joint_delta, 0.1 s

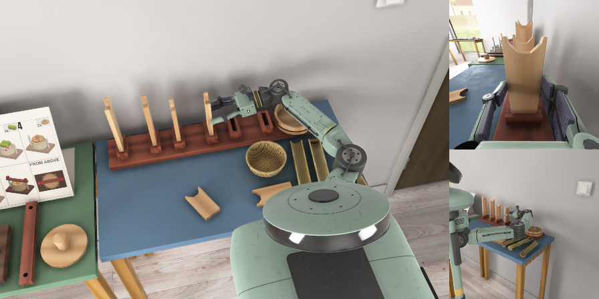R joints 49 95 -88 77 -11 64 -80, 822 128 137, 0 98 -21, 100 0 0, 61. Torso joints 620. Base. Camera -281 249 1341, 61 -8 -79, -19 -98 -5

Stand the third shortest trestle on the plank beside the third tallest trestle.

R501494498500497500496490 B500500500
